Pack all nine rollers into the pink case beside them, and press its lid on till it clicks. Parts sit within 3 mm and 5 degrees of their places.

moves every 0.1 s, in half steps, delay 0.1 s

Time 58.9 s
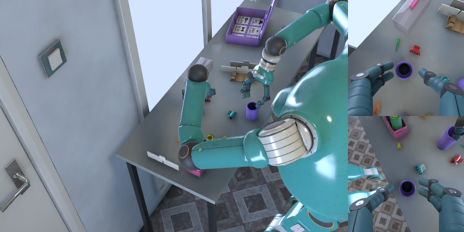C548 R548822554466591478445500583050t500466646i512533647m488533647e630764608 L495823563497591540600500506050t500535645i512467646m488467646e489791467

hold
L497520499
L496540500t500496500i500504500m500504500
L496546500i500505500m500505500
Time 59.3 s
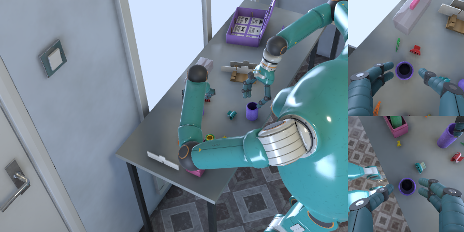C548 R548823554466591478445500583050t500466646i512533646m488533647e631764608 L494825563497591540600501506050t500535645i512467646m488467646e489791467

L498536501t500495500
L502520499t500495500i500505500m500505500
L502506499t500495500i500505500m500505500
Lt500499500i500501500m500501500
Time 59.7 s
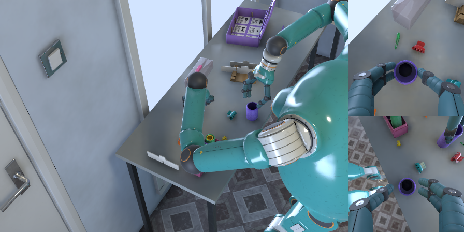C548 R548823554466591478445500583050t500466646i512533646m488533647e630764608 L494833563497591540600500506042t500530645i512471646m488471647e491794466

Lt500496499i500503499m500503499
Lt500491497i500506498m500506498
L500498500t500489497i500508498m500508498
L500480500
L498456501t500489497i500508498m500509498
L499428498500502500500e485474510
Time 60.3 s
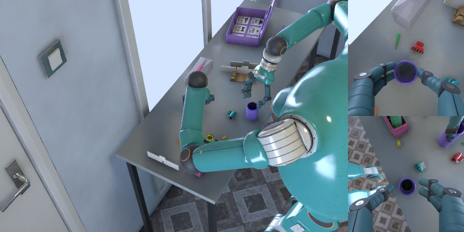C548 R548823554466591478445500583050t500466646i512533646m488533647e630764608 L494830562497591540600501506039t500529645i512473646m488472646e490793466

L499414489499506498500e481468506
L496418463499508498500e474472482
L494436435500510500500e472482456
L494462414500510500500
